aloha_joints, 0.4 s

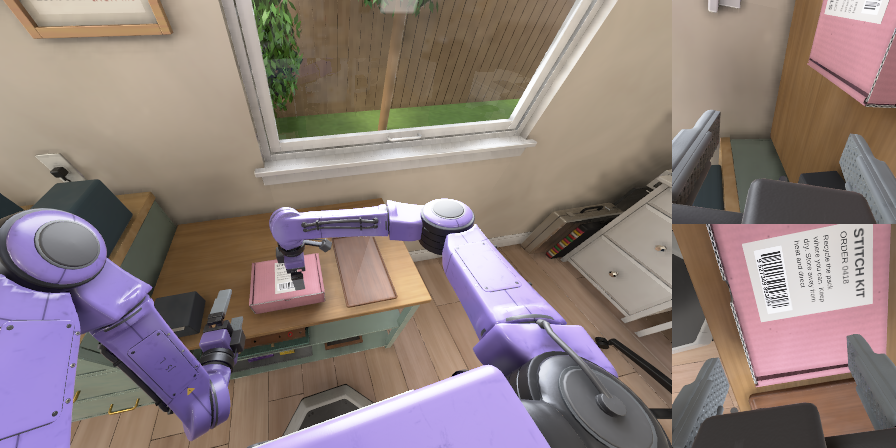R joints 83 18 83 88 -67 -97 15, 490 -2 152, 1 1 -100, 100 -8 1, 93. L joints 114 5 12 143 -136 -124 120, 410 181 177, 95 -7 -31, -31 2 -95, 94. Torso joints 757. Base. Camera 126 -21 751, 64 -18 -74, -26 -96 0
[1.987, 0.087, 0.214, 2.491, -2.378, -2.166, 2.090, 1.00, 1.452, 0.308, 1.455, 1.532, -1.178, -1.686, 0.257, 0.99, 0.757, 0.000, 0.000, 0.000]

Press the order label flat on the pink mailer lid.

[1.976, 0.087, 0.211, 2.483, -2.380, -2.168, 2.093, 1.00, 1.523, 0.578, 1.486, 1.754, -1.093, -1.762, 0.230, 1.00, 0.760, 0.000, 0.000, 0.000]
